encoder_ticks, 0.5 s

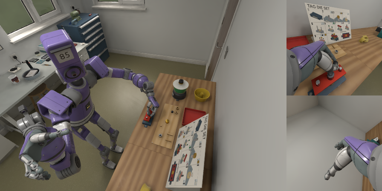R joints 82 42 23 131 22 -99 98, 410 -428 628, 97 20 16, 19 -98 8, 96, tips 15 -12 123, 21 106 124, 4 106 125, -13 107 122. L joints 51 50 -33 104 82 -53 23, 491 130 103, -19 -61 -77, -96 30 0, 6, tips 15 -31 124, 16 -60 126, 7 -44 64, -10 -42 57. Torso joints 468. Base. Camera 728 -493 1009, -28 63 -72, 94 34 -7
2979,2531,2308,3541,2294,921,3160,96,15,-12,123,21,106,124,4,106,125,-13,107,122,2624,2623,1670,3233,2983,1442,2306,6,15,-31,124,16,-60,126,7,-44,64,-10,-42,57,468,0,0,2048

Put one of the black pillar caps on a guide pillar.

2979,2531,2309,3541,2294,921,3160,96,15,-12,123,21,106,124,4,106,125,-13,107,122,2633,2607,1659,3225,3048,1397,2215,0,15,-39,123,17,-51,124,7,-44,64,-10,-41,58,468,0,0,2048
